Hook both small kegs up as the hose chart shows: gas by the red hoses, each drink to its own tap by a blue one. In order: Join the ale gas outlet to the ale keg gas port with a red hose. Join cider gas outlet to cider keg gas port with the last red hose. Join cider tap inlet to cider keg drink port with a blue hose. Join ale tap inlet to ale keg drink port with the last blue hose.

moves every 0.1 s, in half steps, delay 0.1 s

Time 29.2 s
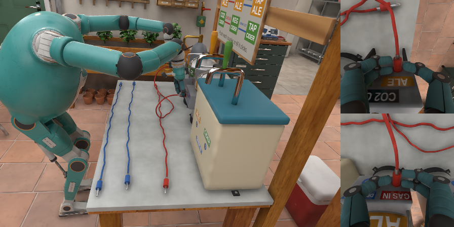C529 R520612503520598502481501598026t500477630i512520631m488519630e468562439 L510613610518598502494499600025t500522629i512480631m488480631e428556636

R423462473500524500500i500501500 L456470495500476500500
R425476454500532500500t500501500 L460480496500468500500
R447488427500534502500 L462488495500466500500
R471496406500536502500e451476430 L462490495500466500500e486482513
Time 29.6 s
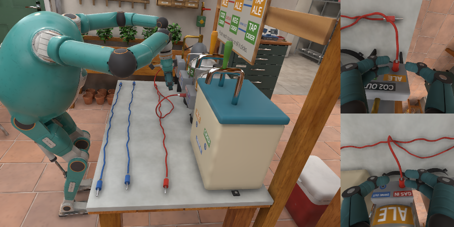C529 R505605496522598499501501600029t500476629i512522630m488522631e461558427 L501608609519598506475499597028t500524629i512478631m488478631e423553641

R490502398500536502500 L462492493500466502500
R499504396500536502500 L462494491498466502500
R503506395500534500500 L462498493498466500500
R504504397500534500500 L462498491500466500500
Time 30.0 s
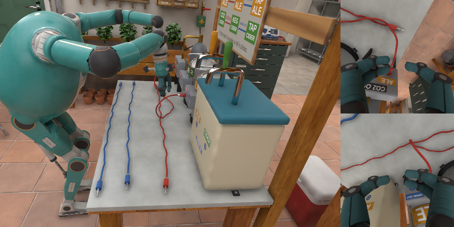C529 R503605474520598494527501596029t500477629i512522630m488522631e450553413 L493606608517598510452499588028t500524629i512478631m488478631e420551644

R503504395500536500500 L459500490500464500500
R503504395500536500500 L461502489500464500500
R504504397500534500500 L463506489500466500500
R503504395500534500500 L465510487500466500500
